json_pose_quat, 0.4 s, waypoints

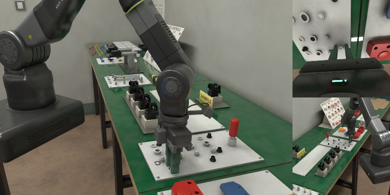R 103 -502 12, 0 0 -100, -67 -75 0, 22. Base. Camera -393 -738 406, 79 50 -35, 54 -84 0
{"arm": {"position": [0.103, -0.502, 0.012], "rotation": [0.000, -0.934, 0.356, -0.001], "gripper": 0.022}, "base": [0.000, 0.000, 0.000]}

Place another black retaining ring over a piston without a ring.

{"arm": {"position": [0.076, -0.531, 0.011], "rotation": [0.001, -0.934, 0.357, 0.000], "gripper": 0.023}}
